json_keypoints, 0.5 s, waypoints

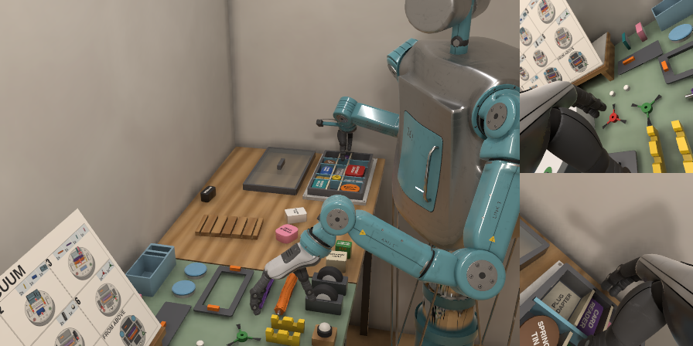R 88 -620 829, -1 -2 -100, -49 -87 2, 72, tips 15 4 125, 24 90 126, 7 91 125. L 524 239 907, 0 0 -100, -100 0 0, 96, tips 15 12 123, 21 -106 124, 4 -106 125. Base. Camera 758 1203 1668, -18 -89 -43, -98 21 -3
{"right": {"points": [88.4, -617.1, 948.8, 109.9, -579.6, 827.9, 65.2, -659.7, 829.9], "thumb": [14.7, 4.1, 124.6], "index": [24.3, 90.4, 126.0], "middle": [6.8, 91.4, 125.5]}, "left": {"points": [523.5, 238.6, 1026.6, 465.5, 238.5, 906.5, 581.5, 238.5, 906.6], "thumb": [15.2, 12.0, 123.1], "index": [21.2, -105.6, 124.2], "middle": [4.1, -106.2, 125.3]}, "base": [0.0, 0.0, 0.000]}

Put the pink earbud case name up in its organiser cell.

{"right": {"points": [92.4, -615.8, 960.8, 115.8, -575.1, 839.8, 67.6, -661.6, 841.9], "thumb": [14.8, 0.1, 124.4], "index": [24.2, 93.6, 125.8], "middle": [5.9, 93.9, 125.6]}, "left": {"points": [523.6, 238.7, 1026.4, 465.6, 238.7, 906.4, 581.6, 238.7, 906.4]}, "base": [-0.2, 0.5, 0.000]}
